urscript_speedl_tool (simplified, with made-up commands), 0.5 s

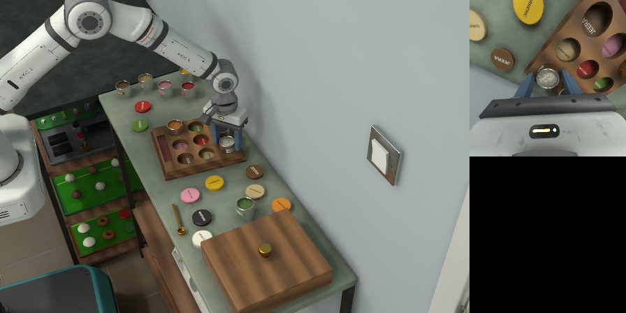R -65 1137 1267, 1 100 0, -89 1 46, 57. Base. Camera 1186, -3 68 73, 100 4 0

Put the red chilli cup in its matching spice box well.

speedl(in_tool([-0.015, 0.021, -0.051, 0.00, 0.00, 0.00]), a=5)
rq_move(120)
set_base([0.000, 0.000, 0.000])
